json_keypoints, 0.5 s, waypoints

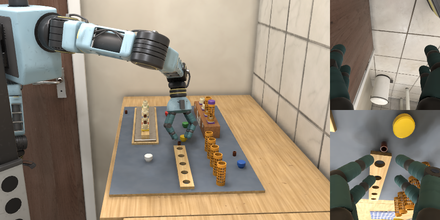R 367 -438 958, -20 -28 -94, 82 -57 0, 31, tips 19 -24 131, 19 23 131, -19 23 131, -19 -24 131. L 73 337 585, -11 29 -95, -68 -72 -14, 112, tips 19 66 131, 19 -66 131, -19 -66 131, -19 66 131. Base. Camera -516 -1171 1463, 69 64 -34, 68 -74 0
{"right": {"points": [390.1, -404.0, 1070.3, 345.9, -423.3, 957.6, 387.4, -452.1, 957.6], "thumb": [18.6, -23.6, 130.8], "index": [18.6, 23.2, 131.1], "middle": [-18.6, 23.5, 130.9], "ring": [-18.6, -23.5, 131.1]}, "left": {"points": [86.2, 302.3, 699.4, 27.9, 289.9, 576.1, 117.2, 384.9, 594.7], "thumb": [18.6, 66.1, 131.0], "index": [18.6, -66.1, 131.0], "middle": [-18.6, -66.1, 131.0], "ring": [-18.6, 66.1, 131.0]}, "base": [0.0, 0.0, 0.000]}

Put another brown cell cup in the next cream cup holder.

{"right": {"points": [390.3, -400.3, 1047.0, 355.1, -425.8, 934.3, 378.9, -442.3, 934.3], "thumb": [18.6, -11.7, 130.0], "index": [18.6, 8.3, 129.3], "middle": [-18.6, 8.6, 129.0], "ring": [-18.6, -8.0, 129.4]}, "left": {"points": [85.9, 302.5, 699.7, 28.3, 289.3, 576.3, 116.9, 384.9, 594.9]}}
